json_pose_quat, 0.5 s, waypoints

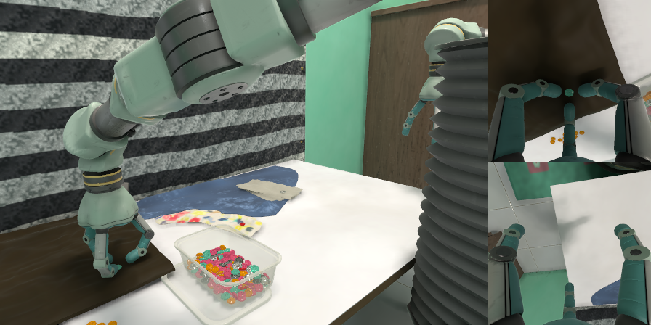R 509 -197 171, 0 0 -100, 36 93 0, 142, tips 0 -82 147, 71 41 147, -71 41 147. L 485 609 16, 0 0 -100, 20 -98 0, 29, tips 0 23 133, 19 -11 132, -19 -11 132. Camera -76 581 335, 90 -36 -26, -38 -92 -4
{"right": {"position": [0.509, -0.197, 0.171], "rotation": [0.000, 0.182, 0.983, 0.000], "gripper": 0.142, "thumb": [0.000, -0.082, 0.147], "index": [0.071, 0.041, 0.147], "middle": [-0.071, 0.041, 0.147]}, "left": {"position": [0.485, 0.609, 0.016], "rotation": [0.002, 0.995, 0.100, -0.002], "gripper": 0.029, "thumb": [0.000, 0.023, 0.133], "index": [0.019, -0.011, 0.132], "middle": [-0.019, -0.011, 0.132]}}

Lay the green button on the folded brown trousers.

{"left": {"position": [0.459, 0.587, 0.084], "rotation": [0.002, 0.995, 0.101, -0.001], "gripper": 0.045, "thumb": [0.000, 0.030, 0.133], "index": [0.027, -0.016, 0.132], "middle": [-0.027, -0.016, 0.132]}}
